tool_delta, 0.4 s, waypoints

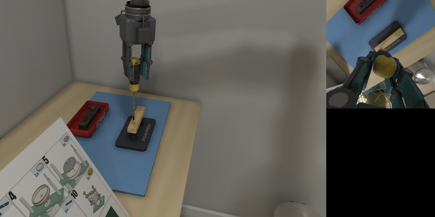R -54 296 669, -1 100 -1, 90 1 44, 31. Base. Camera 1360, 4 53 85, 100 -7 0

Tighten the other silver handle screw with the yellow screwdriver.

R504503501500500399491 B500500500
